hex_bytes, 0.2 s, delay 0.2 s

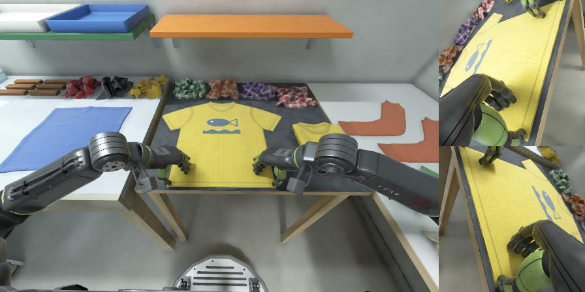R 145 455 273, 0 100 0, -70 0 72, 44, tips 15 17 124, 21 76 125, 4 76 125, -12 77 122, -27 79 109. L -132 456 276, 0 100 0, -71 0 -70, 44, tips 15 -17 124, 21 -76 125, 4 -77 125, -12 -77 122, -27 -79 109. Base. Camera 472, 0 75 66, 100 0 0

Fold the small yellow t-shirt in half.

80E80B802800800800AC18008008008007DF8018007E68008007E28007FF7E08008127F47F9811804802AA07FF7F480080081980080081B80080081E8007FF820800800800800
